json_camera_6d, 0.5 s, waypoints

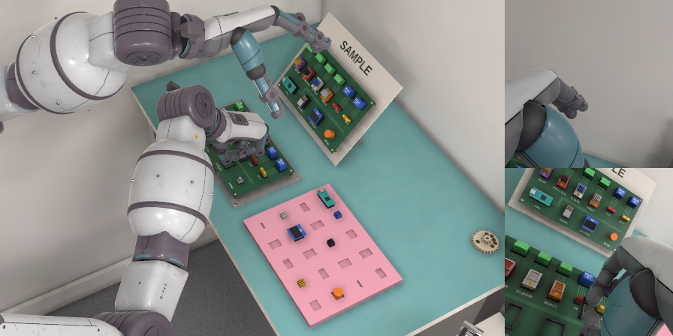R -19 -22 1463, 1 61 79, 93 -29 21, 1, tips 24 43 133, 27 73 135, 9 55 79. L 70 -148 1061, 70 63 34, -51 78 -37, 119, tips 21 14 152, 30 -130 154, 6 -130 154. Base. Camera 1988, 0 -64 -77
{"right": {"position": [-0.019, -0.022, 1.463], "rotation": [-0.363, -0.738, 0.568, 0.932, -0.293, 0.215], "gripper": 0.001, "thumb": [0.024, 0.043, 0.133], "index": [0.027, 0.073, 0.135], "middle": [0.009, 0.055, 0.079]}, "left": {"position": [0.070, -0.148, 1.061], "rotation": [0.498, -0.090, -0.862, -0.509, 0.775, -0.375], "gripper": 0.119, "thumb": [0.021, 0.014, 0.152], "index": [0.030, -0.130, 0.154], "middle": [0.006, -0.130, 0.154]}, "base": [0.000, 0.000, 0.000]}

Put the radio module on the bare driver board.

{"right": {"position": [-0.079, -0.063, 1.507], "rotation": [-0.364, -0.738, 0.568, 0.931, -0.295, 0.214], "gripper": 0.000, "thumb": [0.025, 0.050, 0.130], "index": [0.028, 0.067, 0.132], "middle": [0.009, 0.055, 0.078]}, "left": {"position": [0.070, -0.148, 1.061], "rotation": [0.498, -0.090, -0.863, -0.509, 0.775, -0.374], "gripper": 0.119, "thumb": [0.021, 0.013, 0.152], "index": [0.030, -0.130, 0.154], "middle": [0.006, -0.130, 0.154]}, "base": [0.000, 0.000, 0.000]}
